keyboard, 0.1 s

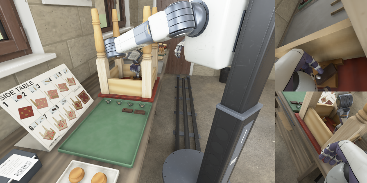R 356 319 1180, 0 99 -14, -93 -5 -37, 60, tips 15 9 124, 21 84 125, 4 85 126, -13 85 122, -28 87 109. L -19 458 1135, 0 100 0, 22 0 -98, 19, tips 15 -23 124, 15 -71 125, 6 -43 73, -10 -39 64, -22 -40 57. Base. Camera 1284, -2 47 88, 100 3 0

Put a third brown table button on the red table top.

L> d2 f1 s7 e2 middle 0 0 1 ring 0 0 1
